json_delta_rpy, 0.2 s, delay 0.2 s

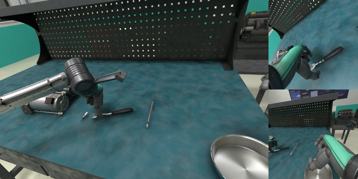R 491 -103 991, 19 69 -70, 98 -10 17, 30, tips 16 15 109, 16 76 108, 6 44 74, -10 40 66, -22 39 60. L 583 310 832, -1 4 -100, -89 -46 -1, 36, tips 16 -8 121, 16 -74 108, 6 -43 74, -10 -40 66, -21 -39 60. Head 19 13. Camera 235 30 1156, 80 32 -51, 31 -95 -10

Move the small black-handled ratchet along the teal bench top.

{"right": {"position": {"x": 16.0, "y": -20.1, "z": 7.8}, "rotation": {"roll": -4.4, "pitch": -3.2, "yaw": -2.8}, "grip": 0.24, "thumb": {"thumb_x": 0.8, "thumb_y": 4.1, "thumb_z": -0.7}, "index": {"index_x": 0.6, "index_y": -2.8, "index_z": -1.0}, "middle": {"middle_x": 0.1, "middle_y": 0.3, "middle_z": -1.1}, "ring": {"ring_x": 0.7, "ring_y": -0.1, "ring_z": -1.5}, "little": {"little_x": -0.1, "little_y": 0.3, "little_z": -1.3}}, "left": {"position": {"x": 0.3, "y": 0.3, "z": -2.7}, "grip": 0.18, "thumb": {"thumb_x": 0.2, "thumb_y": -5.1, "thumb_z": -0.1}, "index": {"index_x": 0.2, "index_y": 1.5, "index_z": -0.1}}}
